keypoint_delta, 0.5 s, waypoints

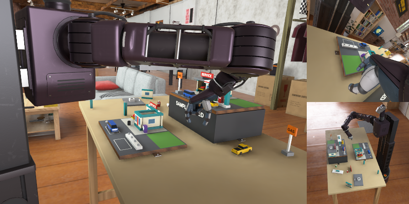R 153 236 690, -1 100 0, -91 -1 41, 25, tips 12 13 104, 13 66 105, 6 36 62, -9 34 55, -18 34 49. Base. Camera 1187, 1 25 97, 100 -3 0

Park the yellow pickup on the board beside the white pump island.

R650524490488500478519500526t500500500i500500500m500500499l500500499 B500500500
